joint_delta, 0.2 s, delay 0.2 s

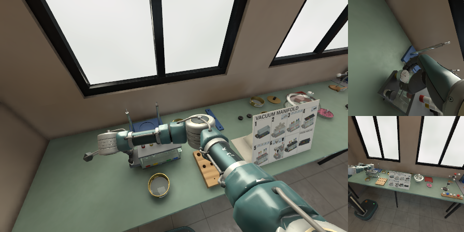R joints 68 3 -94 86 33 -88 70, 513 134 106, -3 -27 -96, 97 21 -9, 35, tips 14 22 124, 24 73 125, 6 71 124, -10 40 62, -21 39 56. Torso joints 779. Base. Head -12 46. Camera 132 -18 702, 68 -14 -72, -21 -98 0

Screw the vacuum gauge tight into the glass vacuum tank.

R472395555329526325729485t500505499i500497500m500498500r500500497l500500497 T501 B500500500
